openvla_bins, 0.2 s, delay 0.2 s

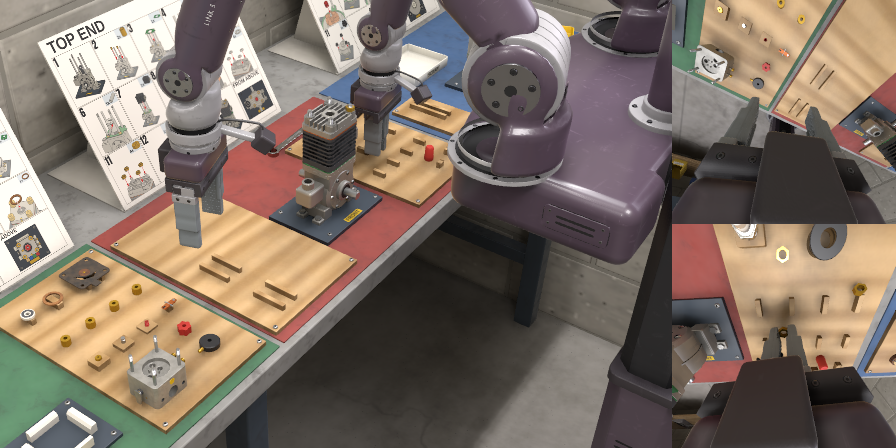R 70 -140 1646, -2 80 59, 46 -52 72, 12. L -179 -4 1239, -2 80 60, 26 -57 78, 68. Base. Camera 1771, 2 -80 -59

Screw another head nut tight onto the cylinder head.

121 111 103 129 64 80 0 128 128 128 128 128 128 184 128 128 128
